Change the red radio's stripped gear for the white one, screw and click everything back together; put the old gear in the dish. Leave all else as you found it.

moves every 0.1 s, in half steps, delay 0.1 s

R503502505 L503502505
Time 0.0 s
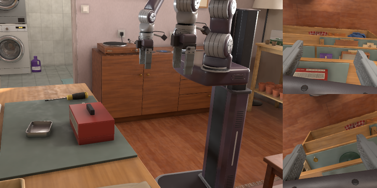C518 R506580595499600500525500403094e544475638 L539563504501600501525500403094e578470557

R502498502 L501496504
R502488502e481500478 L501486504e477496471
R501474504e481486478 L504474503e477482470
R503462505e481474478 L504462503e477472470
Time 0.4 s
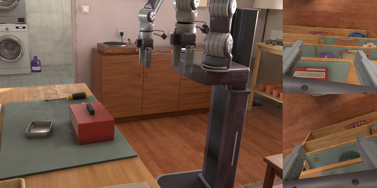C518 R506578595500600500525500403094e544474638 L538561504501600501525500403094e578469557

R503454505e483468481 L503452505e478468474
R504450503e483468481 L503448505e478466474
R504456503e481470478 L504454503e477468471
R504460503e480472478 L504458503e475468469
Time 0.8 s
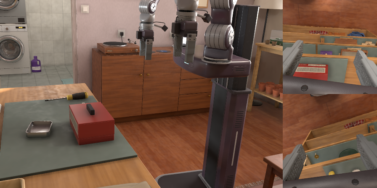C518 R506568595500600500525500403094e544465639 L539551504501600501525501403094e578460557

R501460504e480472478 L502460502e475468469
R501458504e480472478 L501458504e475468469
R503458505e480470478 L503458505e477468470
R504458503e480470476 L503458505e475468469
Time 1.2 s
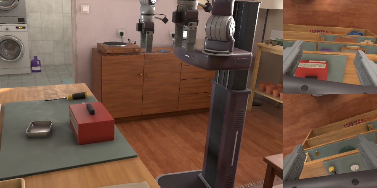C518 R506559595500600500525500403094e545456639 L539542504501600501525501403094e578451557

R504460503e478472476 L504458503e475468469
R501460504e478474476 L504458503e475468469
R501458504e480472478 L504458503e475468469
R503460505e480472476 L503460505e475470469
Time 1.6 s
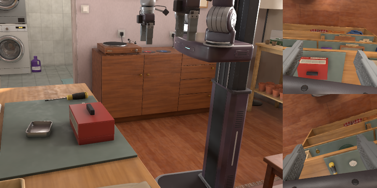C518 R506550595500600500525500403094e545447639 L539533504501600501525501403094e579442558

R504460503e478472476 L503460505e475470469
R504466503e476474473 L503464505e473470467
R503476505e473478471 L501472504e470472462
R503488505 L501486504e472488465
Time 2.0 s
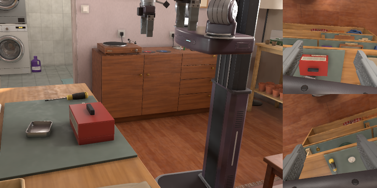C518 R507542595500600500525500403094e545439639 L539525504501600501525501403094e579433558

hold
hold
L504498503
hold
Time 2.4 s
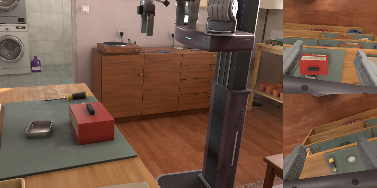C518 R506541595500600500525500403094e544436638 L539524504501600501525501403094e578431557

hold
B502503499
B507509498
B514518495
